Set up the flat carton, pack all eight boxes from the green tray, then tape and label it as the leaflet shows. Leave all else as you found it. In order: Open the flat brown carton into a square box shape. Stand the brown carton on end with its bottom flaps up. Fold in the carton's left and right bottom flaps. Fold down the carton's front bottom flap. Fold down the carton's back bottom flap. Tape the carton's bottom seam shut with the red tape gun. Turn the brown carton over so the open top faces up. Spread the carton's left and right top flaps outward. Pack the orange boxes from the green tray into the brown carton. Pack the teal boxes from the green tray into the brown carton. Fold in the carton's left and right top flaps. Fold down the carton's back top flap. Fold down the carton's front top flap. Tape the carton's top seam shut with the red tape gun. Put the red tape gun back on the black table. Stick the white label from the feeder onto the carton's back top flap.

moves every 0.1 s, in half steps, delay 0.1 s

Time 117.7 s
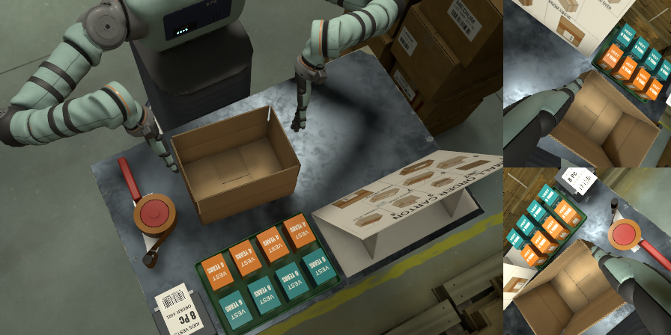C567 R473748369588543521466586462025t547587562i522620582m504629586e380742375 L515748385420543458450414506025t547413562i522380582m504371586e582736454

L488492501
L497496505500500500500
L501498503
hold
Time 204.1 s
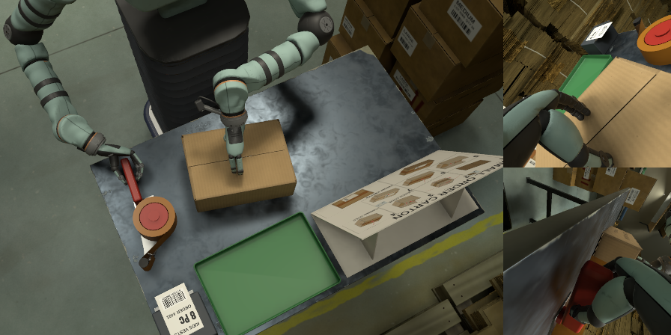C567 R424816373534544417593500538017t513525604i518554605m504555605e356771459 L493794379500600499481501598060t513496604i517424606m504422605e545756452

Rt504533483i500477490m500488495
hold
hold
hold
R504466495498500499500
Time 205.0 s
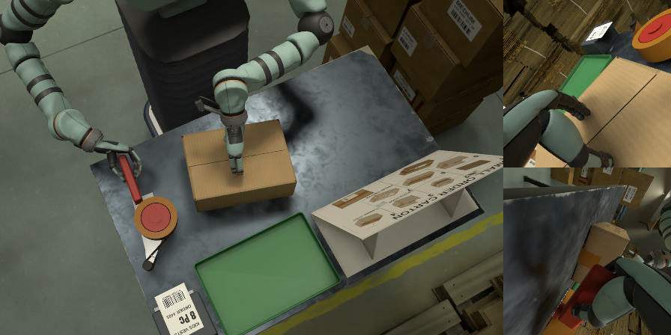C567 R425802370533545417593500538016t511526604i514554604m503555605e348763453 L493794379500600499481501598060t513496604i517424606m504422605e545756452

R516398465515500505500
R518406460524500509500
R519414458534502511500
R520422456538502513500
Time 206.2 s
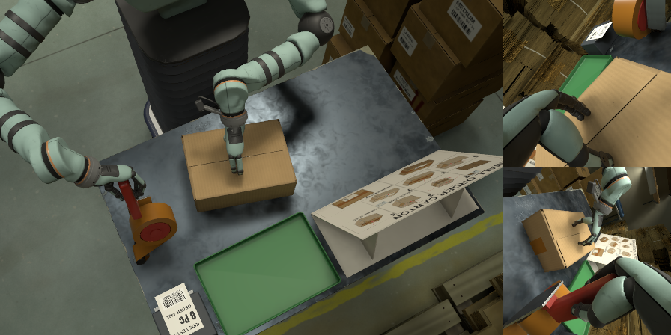C567 R436763342512595472593500537016t512526604i514554605m503554605e362730395 L493794379500600499481501598060t513496604i517425606m504423605e545757452

R531468433532500512500
R523454455520500509500
R514446480509500504500
R505462494t502532484i503476490
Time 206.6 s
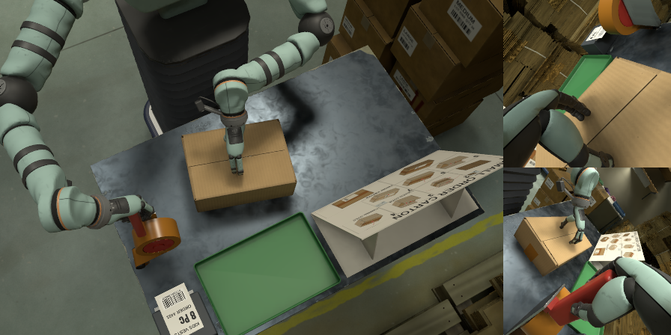C567 R442755328502600497593500537015t513526604i514554605m503554605e386720380 L493794379500600499481501598060t513497604i518425606m504423605e545757452

hold
hold
hold
hold
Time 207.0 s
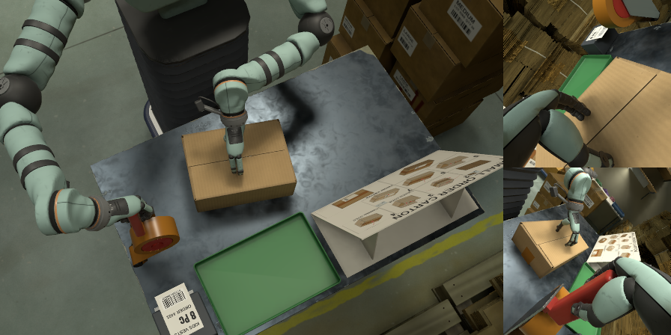C567 R442753328502600497593499537015t513526604i515554605m503554605e387719380 L493794379500600499481501598060t513496604i517425606m504423605e545757452

hold
R503494503
R502496505
hold
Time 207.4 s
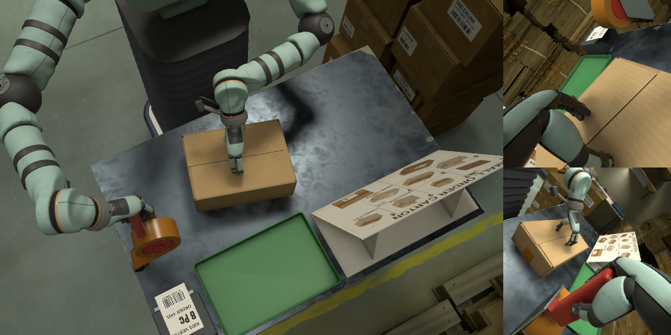C567 R442753328502600497593499537015t513526604i515554605m503554605e386719380 L493794379500600499481501598060t513496604i517425606m504423605e545757452

hold
hold
R496474518503500497500
R492452536508500493500
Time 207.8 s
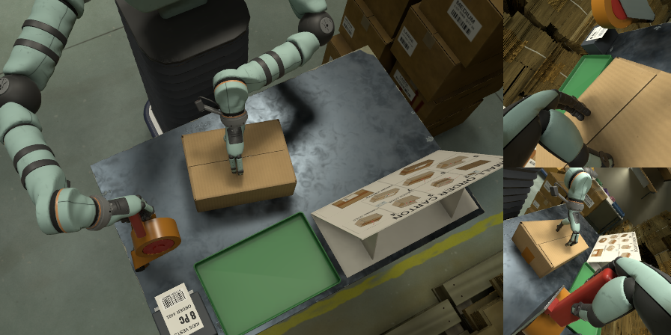C567 R442752328502600497593499537015t513526604i515554605m503554605e385719381 L493794379500600499481501598060t513497604i517425606m504423605e545757452

R490434550511500485500
R491426558515502483500
R508424554516504479500
R531430547515508476500t501531484e488516508
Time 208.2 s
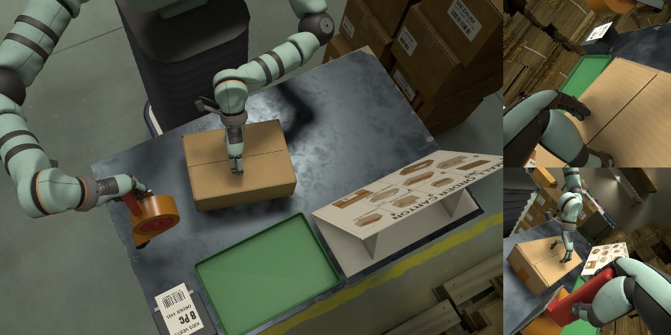C567 R440741338511599504593489536015t513526604i515554605m503554605e377717383 L493794379500600499481501598060t513497604i517425606m504423605e545757452

R562444537513512473500
R585458526511514472500
R603468521509514471500
R613478517507512475500
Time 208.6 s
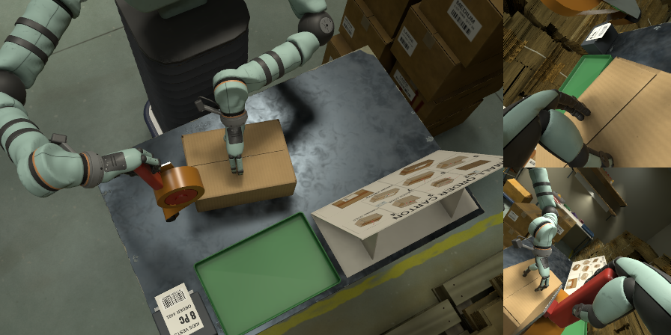C567 R456728346532594512591466525016t510526603i515554605m503555605e381725383 L493794379500600499481501598060t513496604i517424606m504423605e545757452

R617486519506508478500
R620492522504506482500
R619496524501504487500t507532485i501478490m500487494
R620500526500502491500e586520489
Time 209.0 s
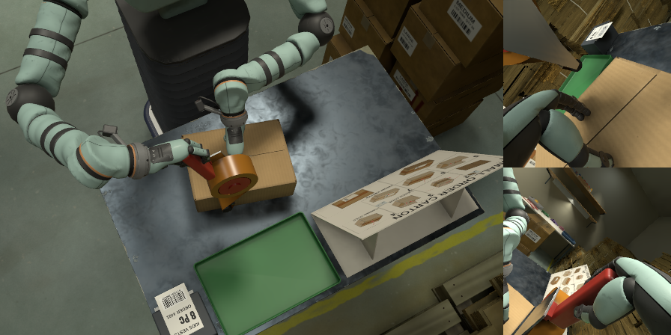C567 R482726351545588514587453518016t508526603i516553605m503555605e396730380 L493794379500600499481501598060t513496604i517425606m504423605e545757452

R617498532500500496500
R617496538500500500500t507532484i497483492
R615496546500500504500
R613494552498500508500t509533484i496484493
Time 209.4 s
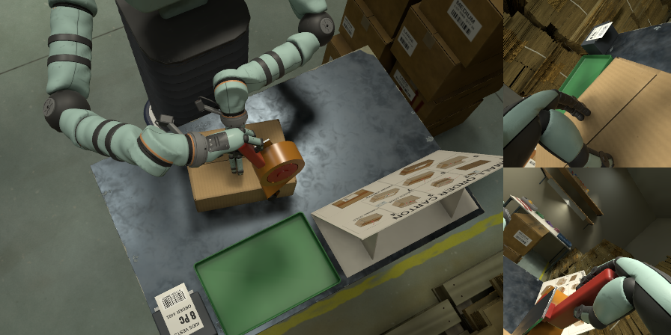C567 R504726357545588515586452518015t508525603i521552605m502555605e410731378 L493794379500600499481501598060t513496604i517425606m504423605e545757452

R611494555499502513500i497482492
R609496559498502514500
R598508560497502516500i499480491
R584522561496500518500
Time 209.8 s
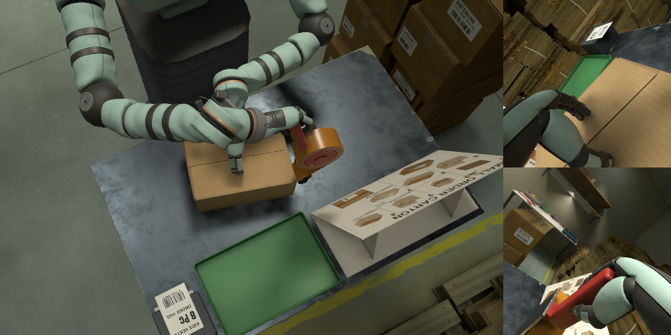C567 R531726370535593515591463518016t511525604i517554605m502554605e434722381 L493794379500600499481501598060t513496604i518424606m504423605e545757452

R569544560495500520500
R552562559493500519500t507533483i493484493
R531568552495502515500i491486494e536526523
R511564543497502512500e522532514
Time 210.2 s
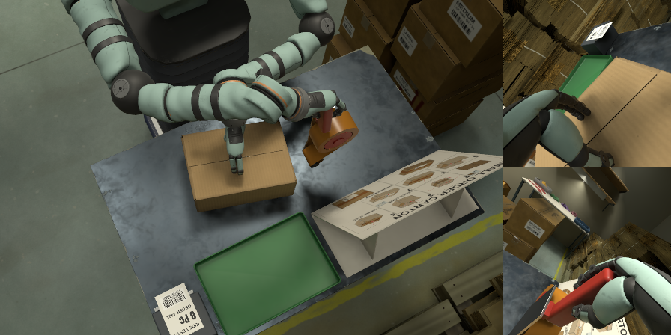C567 R544738383520597512596478519016t511525604i523552605m502556605e446723386 L493794379500600499481501598060t513496604i518424606m504423605e545757452

R496550529498500508500t508532484i496480492
R484532517t506532484i498477490
R478514505499500497500
R478504499500500496500
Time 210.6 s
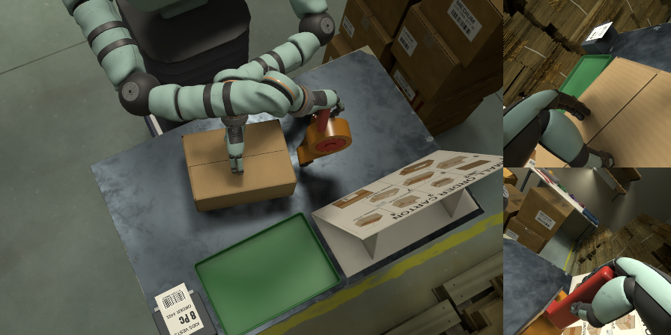C567 R543749389516598511597483518016t514526604i520554605m502554605e443729386 L493794379500600499481501598060t513496604i518424606m504423605e545757452

R486498498
R494496499501500498500
R499496502
hold
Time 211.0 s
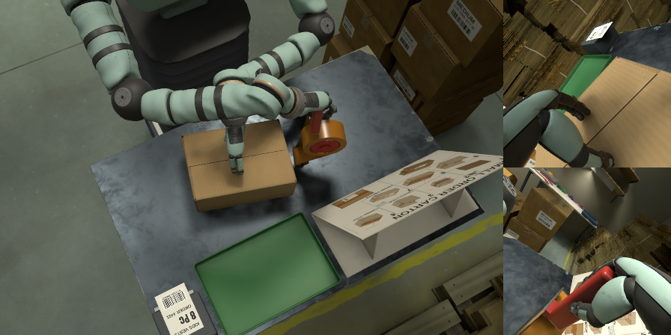C567 R540749388517598511596481518016t515526604i519555605m502553605e441730385 L493794379500600499481501598060t513496604i518424606m504423605e545757452

hold
R497492503503500499500 L501512503501498498500
R491490505504500500500 L501512503503498499500
R485490504504500502500t502532484m502489495 L500512504503500499500
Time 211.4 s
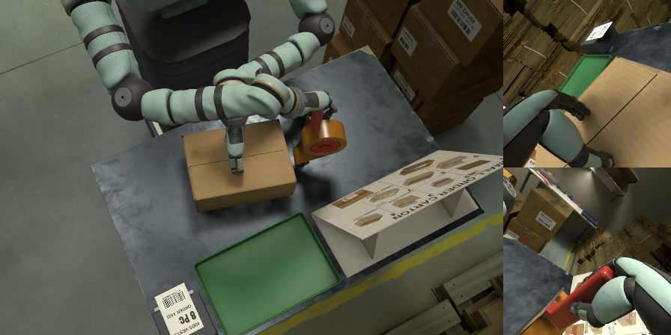C567 R540749389517598512596481518015t515526604i519555605m502553605e441730385 L493794379500600500481500598060t513496604i518424606m504423605e545757452

R483492503503498503500
R482492501501498507500
R481494498499498513500
R487494499495498524500
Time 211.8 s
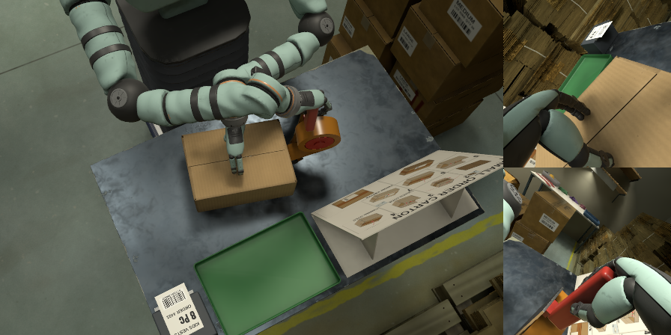C567 R537748389514598514597484518016t514526604i519554605m502554605e439729384 L493794379500600500481500598060t513496604i518424605m504422605e545757452

R496494498494498532500 L501512503
R502494501493496530500
R500492500494496523500t505534483i498480491
R496486500
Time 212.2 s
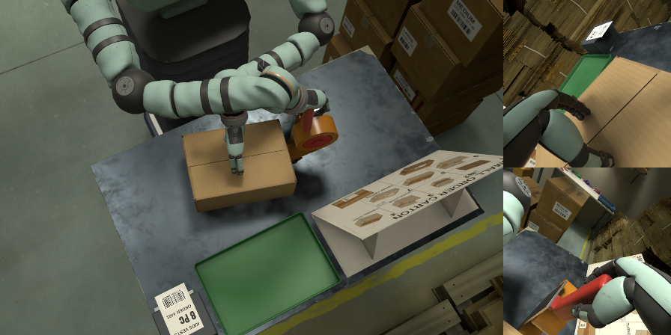C567 R535748389495599510598503521016t512525604i519553605m502554604e445720385 L493794379500600500481500598060t513496604i518424605m504422605e545757452

R491476500
R488468497t506531484i501476490m502486494
R488464497499502502500
R487464499500502500500
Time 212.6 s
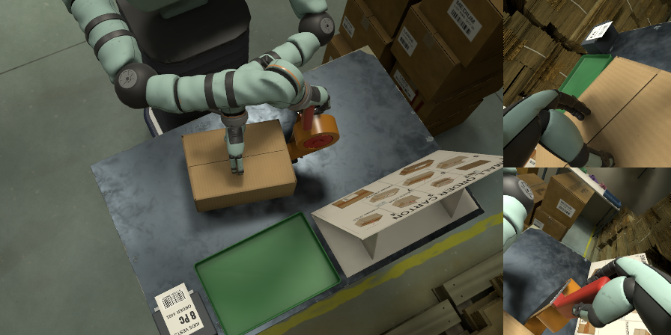C567 R534744389491599509597507522016t511526604i516555605m502555605e446716385 L493794379500600500481500598060t514496604i518424605m504423605e545757452

R486466498501500498500
R481472498501500498500
R481480498501500498500
R486488498501500498500
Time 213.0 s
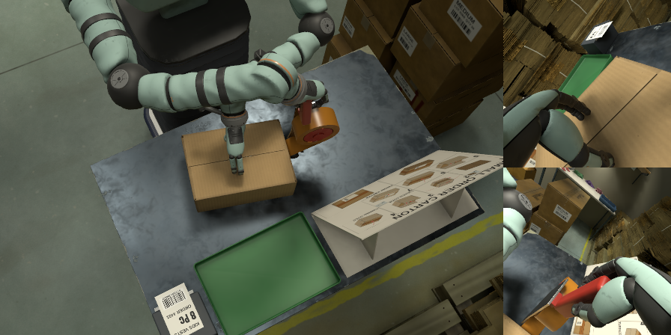C567 R532738388495599510598503521016t512526604i519555605m504556605e442714383 L493794379500600500481500598060t514496604i518424605m504423605e545757452

hold
hold
hold
R493492497499500502500
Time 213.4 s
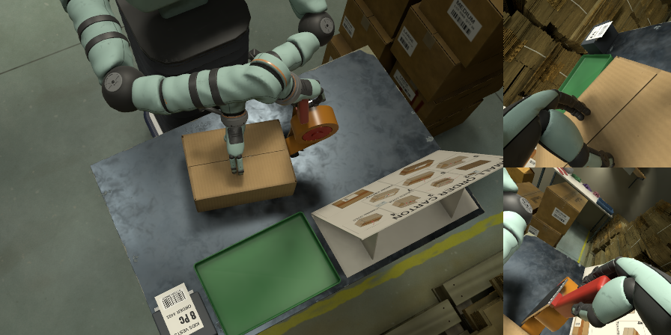C567 R531737388497599511598500521016t512526604i519555605m504556605e440715382 L493794379500600500481500598060t514496604i518424605m504423605e545757452

R485486493499500497500
R477488492501500494500
R473492492502500492500t506532484
R472492494502500490500
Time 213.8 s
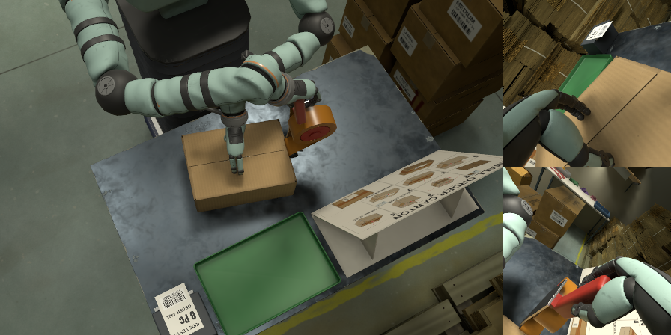C567 R527735386503599511598494521016t512526604i520554605m504555605e435717381 L493794379500600500481500598060t513496604i518424605m504423605e545757452

R472494494503500488500
R473496496502500490500
R473496496502500492500
R473496496502500492500
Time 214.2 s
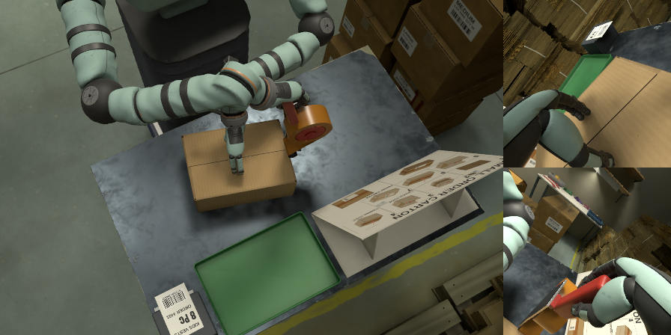C567 R522735385513598513597485521016t512526604i520554605m504555605e427722379 L493794379500600500481500598060t513496604i518424605m504423605e545757452

R474498495502500490500t507533483
R474500495502500492500
R474500495502500492500
R474500495503500495500
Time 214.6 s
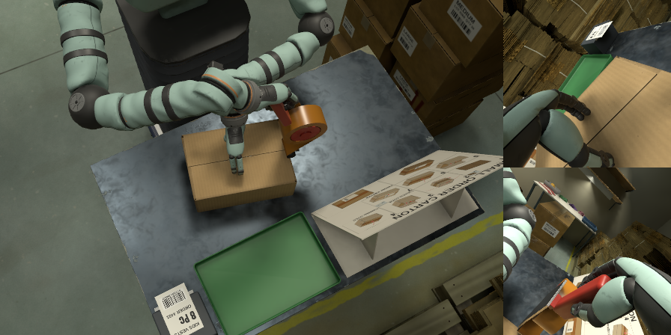C567 R517735384519597514595478521016t513526604i520554605m504555605e422726378 L493794379500600500481500598060t513496604i518424605m504423605e545757452

R475500497502500496500
R478500496
R482500496501500498500
R490500498
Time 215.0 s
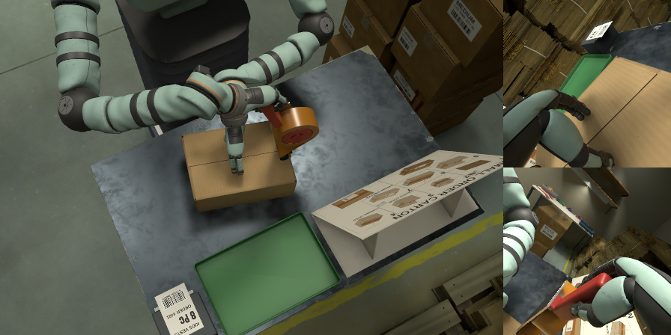C567 R512735383523596515594474520016t513526604i520554605m504554605e415729378 L493794379500600500481500598060t513496604i518424605m504423605e545757452

hold
hold
hold
R496500500500500500500 L498488519
R491500500501500498500 L493468539
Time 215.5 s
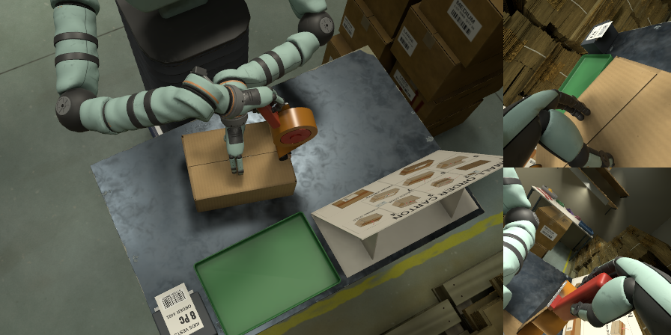C567 R511735383524596516594473520016t513526604i520554605m504554605e414730378 L493794380500600500481500598061t513497604i518423605m504422605e545757453

R488498501 L485468570t500502500e515512520
R488498503501500498500 L480484601e515526533
R489498504 L481502599502500501500
R487500500501500498500 L485514575
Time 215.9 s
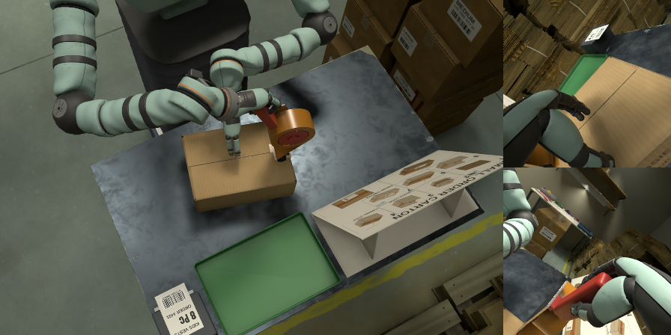C567 R508735382526595516594471520016t514526604i519554605m504554604e411731379 L490790396500600500481500598063t513498604i518423605m504423605e548762459

R473502496502500496500 L492526541
R458504492502500492500 L496530514
R445506490502500490500 L498518504
R439506489502500490500 L499512502i500499500m500499501
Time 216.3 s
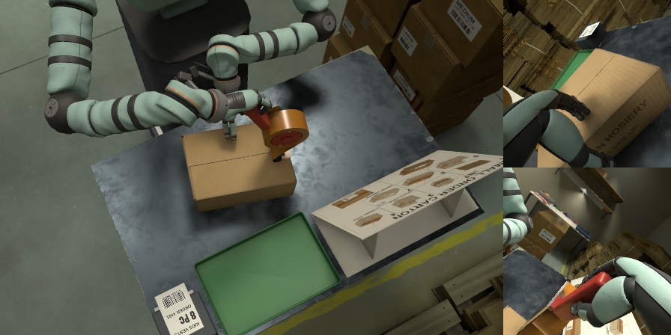C567 R501736381530594517592467520016t514525604i519554605m504554604e402736380 L489794403500600500480500598063t513499604i517423605m503423604e548765463

R435508488502500490500 Lm500499501
R436508486502498490500 Li501499500
R438510487503498493500
R438510487503500493500 Lm500499502
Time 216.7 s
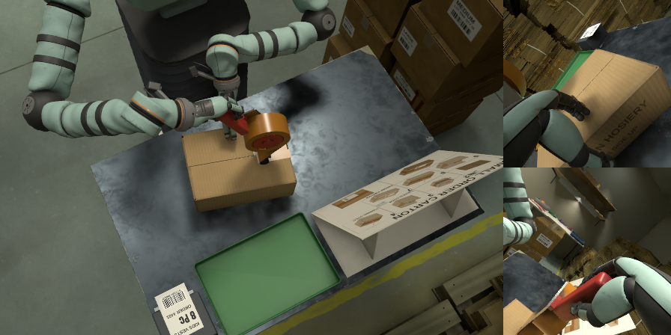C567 R487738379538591519589459519016t514525604i519554605m504554604e388741385 L488794403500600499480501598063t513499604i517423605m503423604e548765463

R438508487501500494500 L499510502m500498502
R437508489500498496500e453514527
R437508489502498496500
R440508488503500495500
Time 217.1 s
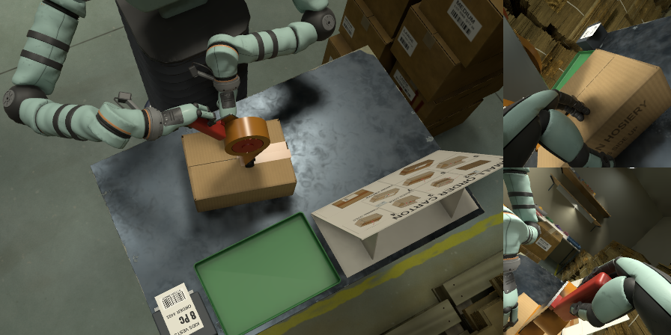C567 R473740376544588520586453519016t514526604i519554605m504554604e376744391 L488794403500600499480501598063t513499604i518422605m503423605e548765463

R440508488502500496500 Lm501497502
R438506487502500496500
R437506489502500496500
R439506489501500498500 Lm501496502
